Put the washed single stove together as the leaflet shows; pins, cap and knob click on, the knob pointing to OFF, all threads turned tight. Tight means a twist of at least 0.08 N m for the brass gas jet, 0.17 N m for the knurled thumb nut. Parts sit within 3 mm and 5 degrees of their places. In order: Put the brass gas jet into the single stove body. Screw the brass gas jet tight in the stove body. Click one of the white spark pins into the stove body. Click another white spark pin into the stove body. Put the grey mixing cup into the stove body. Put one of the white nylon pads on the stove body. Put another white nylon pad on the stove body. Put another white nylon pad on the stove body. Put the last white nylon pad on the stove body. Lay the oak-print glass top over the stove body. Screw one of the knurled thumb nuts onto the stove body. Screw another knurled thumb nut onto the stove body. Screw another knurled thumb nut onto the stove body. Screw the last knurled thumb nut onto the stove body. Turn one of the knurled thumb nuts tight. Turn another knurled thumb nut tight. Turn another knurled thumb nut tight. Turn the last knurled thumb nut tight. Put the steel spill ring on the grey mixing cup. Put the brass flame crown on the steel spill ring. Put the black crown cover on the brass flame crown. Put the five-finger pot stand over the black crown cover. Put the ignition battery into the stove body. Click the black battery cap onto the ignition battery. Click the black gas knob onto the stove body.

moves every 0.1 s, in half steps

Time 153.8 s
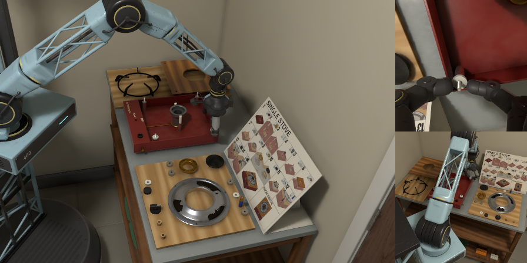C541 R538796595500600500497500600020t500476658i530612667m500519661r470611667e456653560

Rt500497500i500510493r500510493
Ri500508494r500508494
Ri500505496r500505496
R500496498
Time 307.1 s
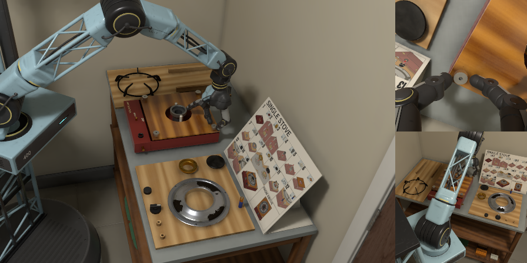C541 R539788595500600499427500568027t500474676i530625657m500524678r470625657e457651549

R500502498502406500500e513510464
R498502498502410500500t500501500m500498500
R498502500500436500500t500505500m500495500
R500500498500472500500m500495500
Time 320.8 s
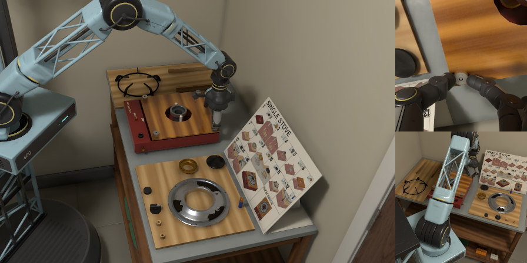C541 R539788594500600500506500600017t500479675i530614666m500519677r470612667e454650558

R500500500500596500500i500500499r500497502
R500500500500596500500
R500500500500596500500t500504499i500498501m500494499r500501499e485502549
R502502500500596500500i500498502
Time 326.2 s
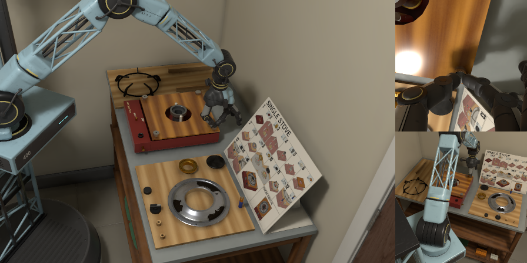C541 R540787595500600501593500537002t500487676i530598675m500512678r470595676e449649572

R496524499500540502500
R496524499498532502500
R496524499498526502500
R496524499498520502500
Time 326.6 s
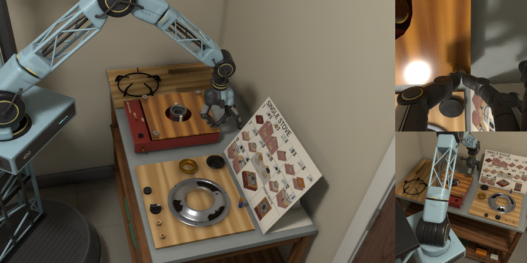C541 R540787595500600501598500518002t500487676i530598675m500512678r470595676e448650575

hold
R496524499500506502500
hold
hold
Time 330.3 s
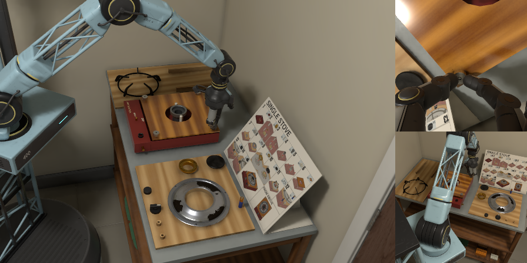C541 R539787595500600500543500590006t500484675i530618662m500513676r470620661e452649564

R500520498500568502500t500506498i500496503m500490497r500496503e494510537
R500520498500566500500t500505498i500496503m500489496r500495503
R498520498500564500500t500506498i500497503m500488495r500496503
R496520501500562502500i500497502m500487495r500496502
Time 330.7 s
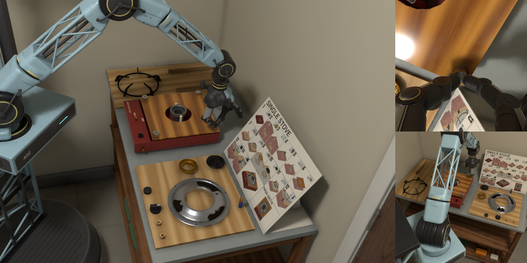C541 R539787595500600500580500559003t500487674i530614665m500513676r470614665e450649570

R496520501500556502500t500507497i500497502m500485494r500497502
R496520501500550500500
R496520499500542500500t500508497i500498501m500483493r500498501
R496520499500532502500
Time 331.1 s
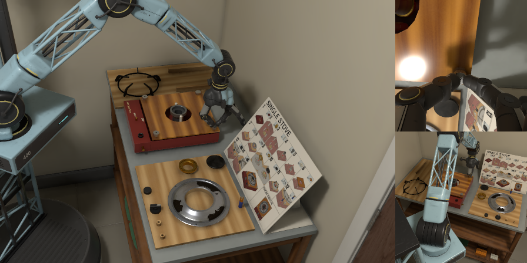C541 R539787595500600500596500527003t500487673i530611668m500513676r470611667e448650575

R498520498500524502500t500510497i500498501m500481492r500498502
R498520498498518500500
R496520499498510500500t500511496i500498501m500479491r500498502
Rt500512495i500498501m500478490r500497502
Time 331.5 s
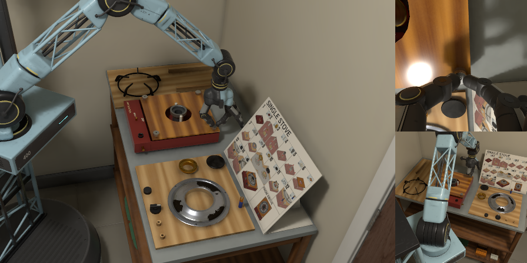C541 R539787595500600500599500515003t500487674i530609669m500513676r470609669e448650576

Ri500498502m500477489r500498501
Rt500513494i500498502m500476488
R498518498i500498501r500499500
R498512498t500507497i500503498m500484493r500504497
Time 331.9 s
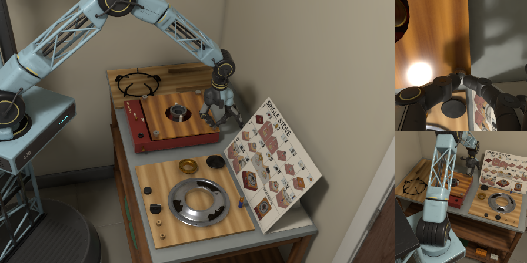C541 R539787595500600500599500515003t500487674i530606671m500513676r470606670e448650576

R496502499t500495501i500513491m500500499r500512491
R491480497500498502500t500486502i500516489m500511501r500515489
R485460494500486500500t500484503i500514489m500513502
R464462487500454500500t500488502m500512502r500507495
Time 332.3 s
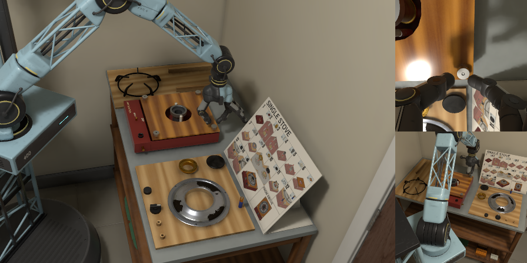C541 R537782594500600500597500524025t500475676i530622659m500523678r470621660e445647575

R439486483500424500500t500495501m500505501r500505496
R428500477500410500500i500504496
R424500478500406502500r500501499e471456454
R424500478500404502500
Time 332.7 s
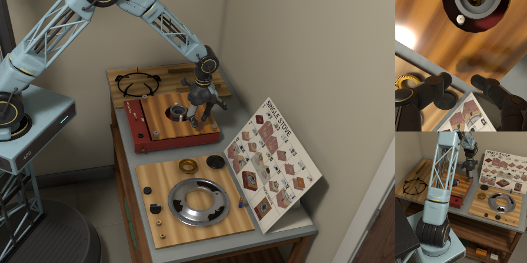C541 R521781590500600500559500580030t500473676i530622660m500526678r470625657e439636564

R424502480498404502500
R424500478498404502500
R424500478500404502500
R426500477500406502500
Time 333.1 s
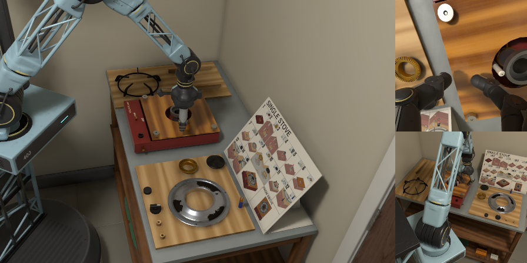C541 R504782585500600500490500599030t500473676i530622660m500526678r470625657e433629553

R424502478500406502500
R424502480500404502500
R426500479500406500500
R430500479500412500500e472478464
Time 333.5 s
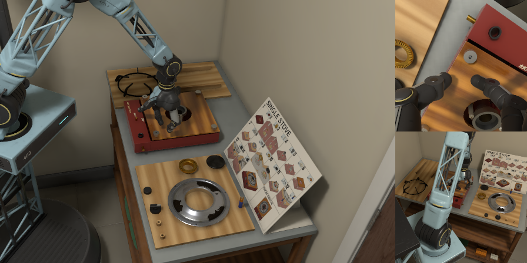C541 R488782580501600500426501568030t500473676i530622660m500526678r470625657e427623542

R436500482500422502500e477482471
R462502490500452502500e489492480
R487500496500484502500
hold
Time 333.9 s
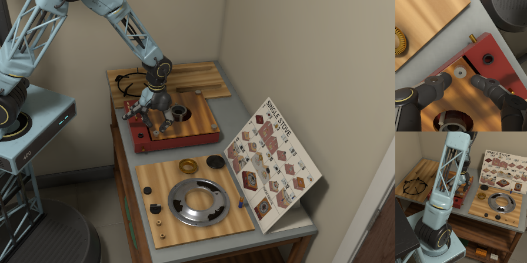C541 R481782578500600500410500543030t500473676i530622660m500526678r470625657e423620538

hold
R500516500
R502530500498500500500
R502530500
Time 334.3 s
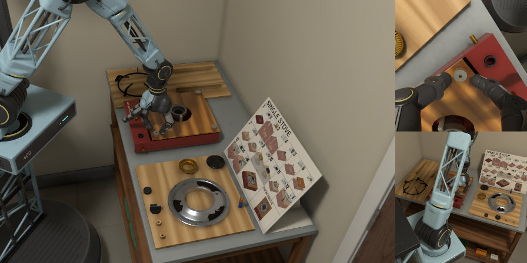C541 R481786578499600499410500543030t500473676i530622660m500526678r470625657e426622539

R500520500t500502500i500503497m500498500
R498510498t500506500m500495500
Rm500495500
Rt500506500m500494500
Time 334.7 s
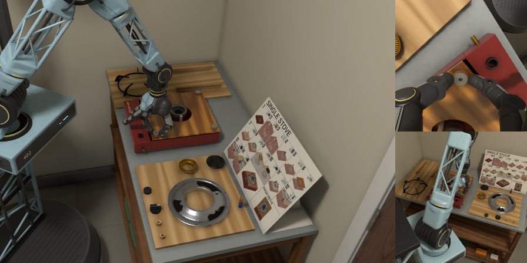C541 R481788578500600499410500543022t500476676i530621660m500522678r470625657e428623540

Rt500500499m500494500
Rt500502499m500499499
Rt500506498i500502498m500493497r500498502
Rt500511497i500499501m500487495r500493506
R500500500500508500500t500514495i500495504m500483493r500493506
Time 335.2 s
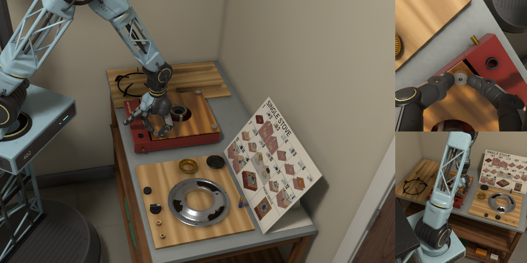C541 R481788578500600499410500544019t500478676i530619662m500519678r470621660e428623540

R500500500500544500500i500493506r500492506
R500500500500584500500i500492506m500483494r500492506
R500500502500602500500i500493505r500492506
R500500500500604500500t500510497m500487496r500492505
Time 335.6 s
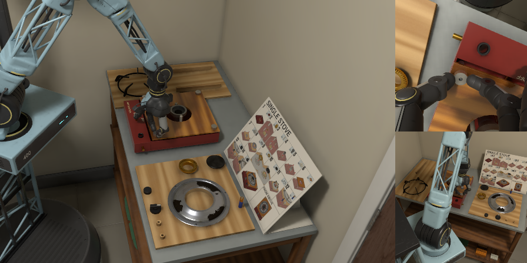C541 R481788578499600500453500588017t500478676i530608670m500519678r470611667e426622545

R500500500500602500500t500506499i500501499m500493498r500492505
R500502500500604500500t500505499i500506495m500494498r500496502e483498547
R500502500500604500500i500509494r500501500
R500502502498602500500i500509493r500503498
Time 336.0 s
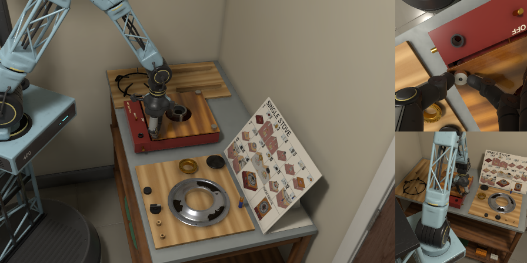C541 R481788578499600500529500596019t500478676i530610669m500520678r470608670e422622554

R500502500498604500500t500506498i500509494r500504498
R500502500500604498500r500503498
R500502500500602498500
R500502500500602500500r500501499
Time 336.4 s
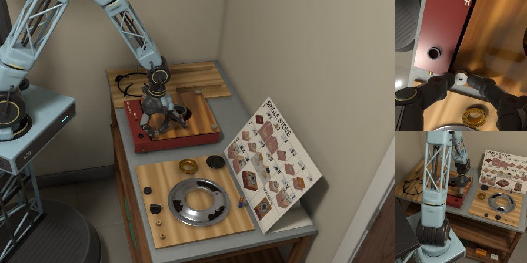C541 R481788578499600500589501546019t500478676i530616664m500520678r470611668e419622563

R500502500500604500500i500499500
R500502500498604500500e486508551
R500502500498604500500i500498501
R500502500500604498500i500497502
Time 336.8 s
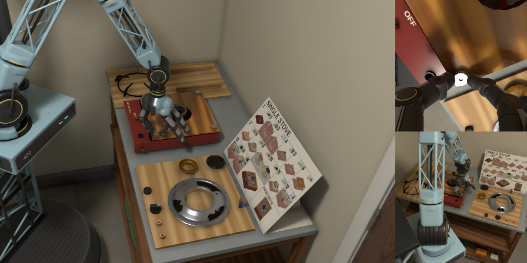C541 R481788578499600500595501469019t500478676i530614665m500520678r470611667e416623573

R500502498500602498500
R500502498500602500500e486514551
R500502500498602500500
R498502500498602500500
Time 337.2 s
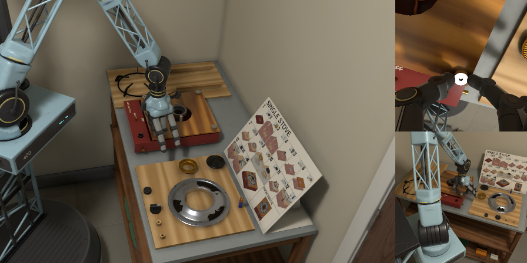C541 R481788578499600500545500411019t500478676i530612667m500520678r470611667e413626583

R498502498498600500500
R500502498500598500500
R498502500500598498500
R498502498498598498500
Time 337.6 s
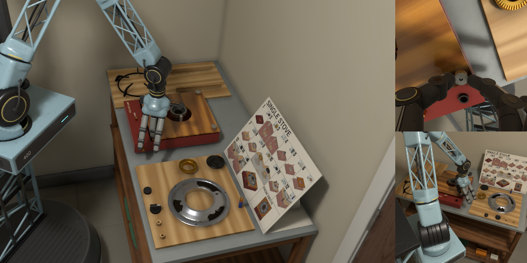C541 R481788578500600500471500404019t500478676i530612667m500520678r470611667e409629592

R498502498498598500500e483530559
R498504500498598500500
R498502500500596500500
R498502500500582500500t500503499m500495498
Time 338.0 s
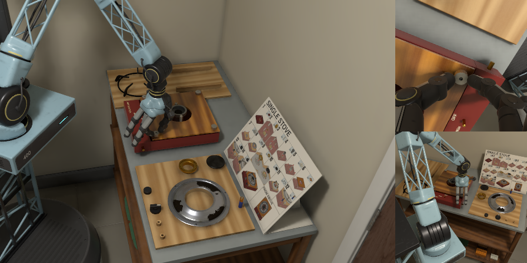C541 R481788578500600500414500448019t500478676i530612667m500520678r470611667e405635604

R498500498500546500500t500501500m500499500
R498498500t500499500m500501500
hold
Rt500499500m500501500
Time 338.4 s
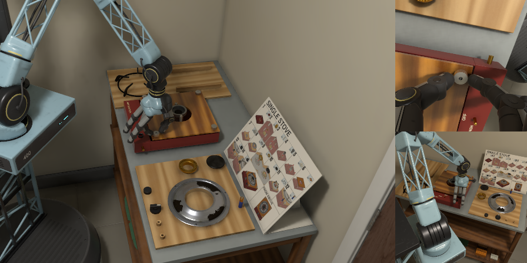C541 R481787578500600500409500460021t500477676i530612667m500521678r470611667e404637607

Rm500502500
Rt500496500m500504500
Rm500503500
hold
R500498498500492500500i500506496r500506495
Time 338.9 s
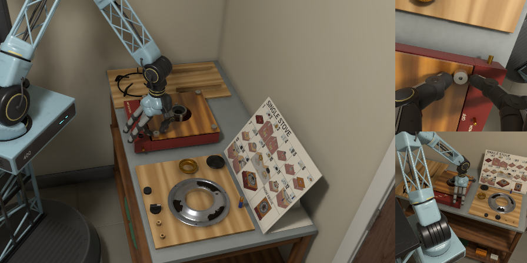C541 R481787578500600500409500459028t500473676i530612667m500524678r470611667e404637607

R500498498500458500500i500509493r500510493
R499498496500424500500i500510493r500510492e513478464
R501498496500408502500i500507494r500507494
R500498498500404502500t500501500
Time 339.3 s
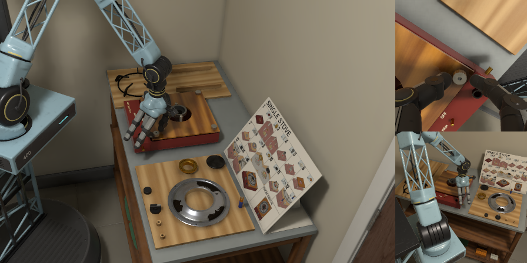C541 R481787577499600499438499421029t500473676i530622659m500524678r470620661e406633600

R500498500500402500500i500502498r500503497
R500498500502402500500r500503497
R500498500502404500500i500501499r500506495
R502500500500404500500e513484455
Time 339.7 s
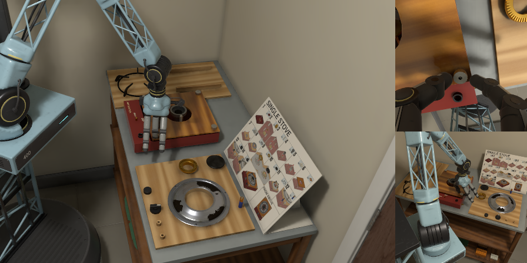C541 R481787578499600500508500400028t500473676i530624657m500524678r470618663e410627588

R500500500500400500500r500507493
R500500500500400502500r500503497
R502498498500400502500r500502498e516488457
R500498500502400500500
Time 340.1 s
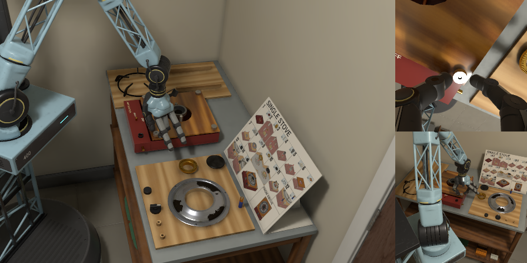C541 R482787577499600499575500434028t500474676i530624657m500524678r470622660e413624579

R500500500502400500500r500504496
R500500498500400500500
R500500502500398502500e513494464
R498500502500398502500r500503497
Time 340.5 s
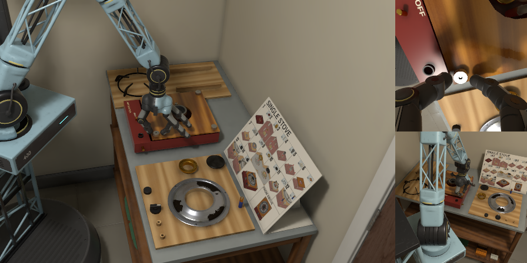C541 R481787578500600499600501506028t500474676i530624657m500524678r470622660e417623569

R500500500502400502500r500503497
R500498498502400500500
R500498498502400500500
R498500500500400500500r500503497
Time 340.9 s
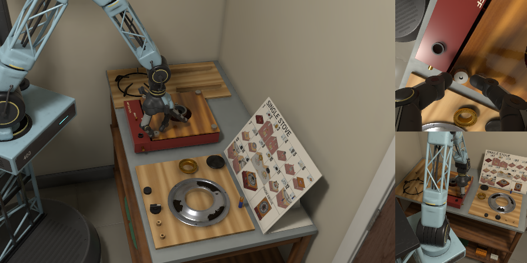C541 R481787578500600500567500574028t500474676i530624657m500524678r470621660e420621560

R500500500500400500500
R500500500500400502500e513500468
R500500498500400502500r500503497
R498500500500400500500
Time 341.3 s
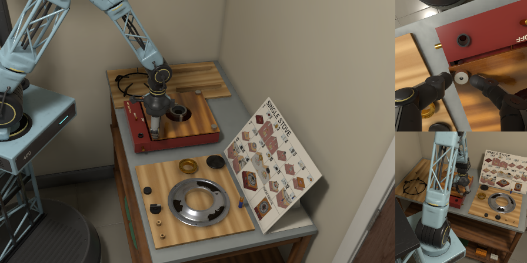C541 R481787578499600499496501600028t500474676i530624657m500524678r470619662e423622552

R498500500502400500500r500503497
R500502500502400500500r500503497
R500504498500400500500r500503497
R500502498500406500500t500503500m500497500r500507494
